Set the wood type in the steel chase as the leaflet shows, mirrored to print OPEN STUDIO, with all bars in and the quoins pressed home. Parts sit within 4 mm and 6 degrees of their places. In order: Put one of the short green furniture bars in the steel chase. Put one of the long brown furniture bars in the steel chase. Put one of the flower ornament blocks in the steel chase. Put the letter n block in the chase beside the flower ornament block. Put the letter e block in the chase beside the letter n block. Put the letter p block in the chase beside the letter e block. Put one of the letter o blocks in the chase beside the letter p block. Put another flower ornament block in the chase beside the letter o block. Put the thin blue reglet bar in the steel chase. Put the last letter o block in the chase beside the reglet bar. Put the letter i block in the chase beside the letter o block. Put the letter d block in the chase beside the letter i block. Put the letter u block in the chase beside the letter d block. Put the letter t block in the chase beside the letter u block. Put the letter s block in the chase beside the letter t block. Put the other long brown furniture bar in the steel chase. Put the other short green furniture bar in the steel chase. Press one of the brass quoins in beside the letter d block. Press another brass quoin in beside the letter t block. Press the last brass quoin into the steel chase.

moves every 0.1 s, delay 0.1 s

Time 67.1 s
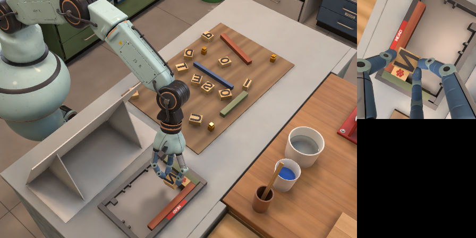C552 R494759405493590456428526564030t500453647i509506646m490507648e437668483

hold
hold
hold
hold
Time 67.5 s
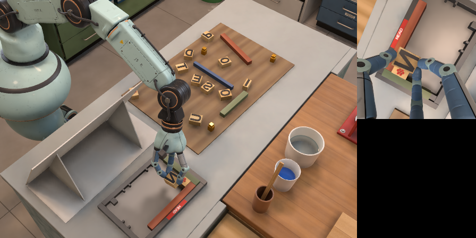C552 R495759406493590456428526564030t500453647i509506646m490507648e437669484

R503513503500501500500
R505524505501501500500
R505519504501501500500
hold
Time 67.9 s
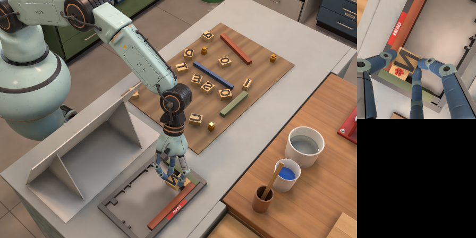C552 R496765407492590457428525565030t500453647i509506646m490507648e439672483

hold
hold
R499506500500499499500
R499512500
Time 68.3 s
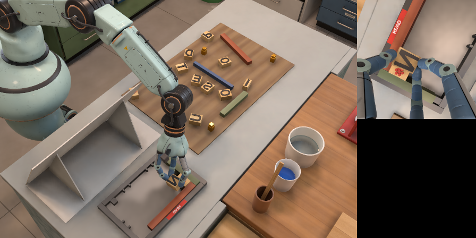C552 R496766407492590457429525565030t500453647i509506646m490507648e440673483

R499514500
R500513500
R501509501
R501504501
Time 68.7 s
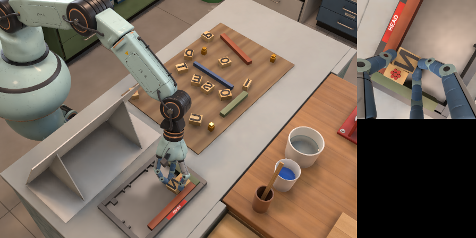C552 R496772407493590457428526565030t500453647i509505646m490506648e440675483

R501502501t500500499i499499500m502498498
R500502501i498499501m503497497
Ri497499501m504496496
Rt500504499m503495496
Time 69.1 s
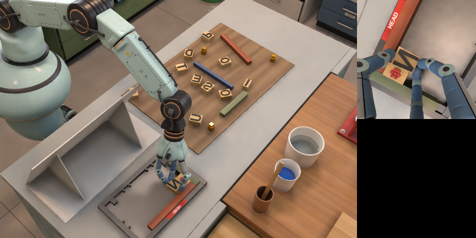C552 R496772408493590457428526565031t500451647i509506647m492506646e441676483

R500500500t500506499i497497499m502495497
Rt500509499i498497498m500495499
Rt500497500i500497497m499497498
Rt500490500i503498498m498498498
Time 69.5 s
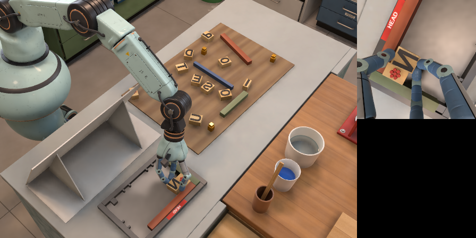C552 R496772408493590457428526565029t500451646i507505647m492505645e441676483

Rt500483499i505499498m497499498
Rt500482498m497501499
Rt500496500i500502501m499502502
Rt500506501m501502503
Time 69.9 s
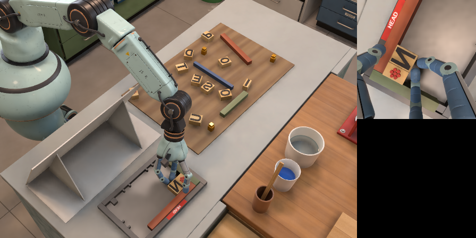C552 R496772408493590457428526565044t500433645i511504645m490504643e441676483

Rt500509501
Rt500506501i498500501
Ri499500500
hold
Rm501500501
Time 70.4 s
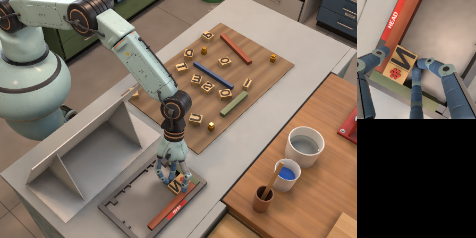C552 R496772408493590457428526565036t500442647i509505646m491505647e440676483

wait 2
R499500501
R498499502501500501500
R498493502
R500485503
